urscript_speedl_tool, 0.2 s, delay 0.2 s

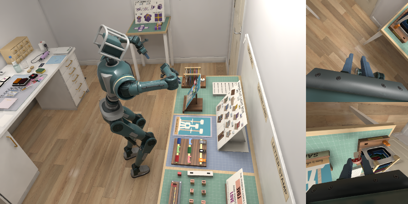R 66 1168 1605, 50 84 23, -10 -21 97, 28. L -194 1068 1895, 36 92 16, 39 1 -92, 24. Base. Camera 1283, -9 65 76, 99 13 0

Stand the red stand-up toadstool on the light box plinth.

speedl(in_tool([0.020, 0.075, 0.110, 0.12, -0.11, 0.28]), a=5) # right
rq_move(254) # right
speedl(in_tool([0.000, 0.000, 0.000, 0.00, 0.00, 0.00]), a=5) # left
rq_move(199) # left
set_base([0.000, 0.000, 0.00])
